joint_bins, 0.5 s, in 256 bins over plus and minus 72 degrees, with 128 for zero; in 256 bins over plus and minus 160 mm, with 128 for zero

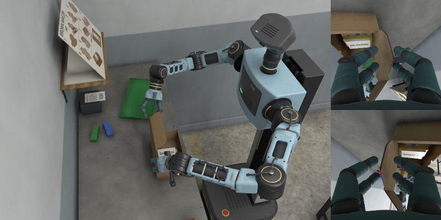R joints 41 41 -36 102 73 -72 -133, 549 -116 172, 32 58 -75, -95 23 -22, 27, tips 19 -21 131, 19 22 131, -19 22 131, -19 -21 131. L joints 89 59 -98 96 113 -46 -149, 557 166 172, 28 -59 -76, 96 17 23, 28, tips 19 22 131, 19 -22 131, -19 -22 131, -19 22 131. Torso joints 727. Base. Camera 665 891 1249, -13 -69 -72, -98 20 -1

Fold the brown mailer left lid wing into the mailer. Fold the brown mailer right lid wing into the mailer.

126 129 128 135 120 128 150 45 128 131 128 128 124 128 128 124 128 128 132 128 132 131 123 136 118 134 153 41 128 124 128 128 132 128 128 133 128 128 123 128 129 128 128 128
